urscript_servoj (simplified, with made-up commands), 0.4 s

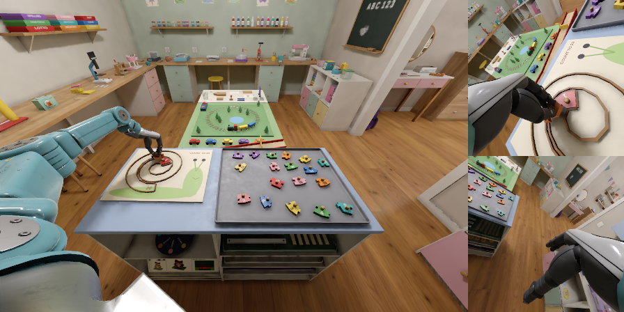R joints 87 122 -43 121 112 -78 8, 311 -480 352, 0 0 -100, 100 0 0, 96, tips 15 -12 123, 21 106 124, 4 106 125. L joints 58 73 -47 51 97 -60 -29, 490 642 57, -16 -7 -98, -99 -1 16, 3, tips 15 -36 125, 24 -55 126, 7 -54 126. Torso joints 225. Base. Head 29 41. Camera 177 42 528, 66 37 -65, 49 -87 0
right: servoj([1.5232, 2.1295, -0.7477, 2.1169, 1.9468, -1.3611, 0.1353])
right: rq_move(0)
right: set_thumb([0.015, -0.012, 0.123])
right: set_index([0.021, 0.106, 0.124])
right: set_middle([0.004, 0.106, 0.125])
left: servoj([1.0053, 1.2794, -0.8190, 0.8965, 1.6998, -1.0453, -0.5049])
left: rq_move(247)
left: set_thumb([0.015, -0.036, 0.125])
left: set_index([0.024, -0.055, 0.126])
left: set_middle([0.007, -0.054, 0.126])
set_torso([0.225])
set_base([0.000, 0.000, 0.0000])
set_head([0.5141, 0.7099])

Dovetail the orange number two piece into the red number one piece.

left: servoj([0.9916, 1.2842, -0.8209, 0.9047, 1.7002, -1.0301, -0.4889])
left: rq_move(255)
left: set_thumb([0.016, -0.044, 0.123])
left: set_index([0.023, -0.051, 0.125])
left: set_middle([0.006, -0.052, 0.124])
set_base([0.000, 0.000, 0.0004])
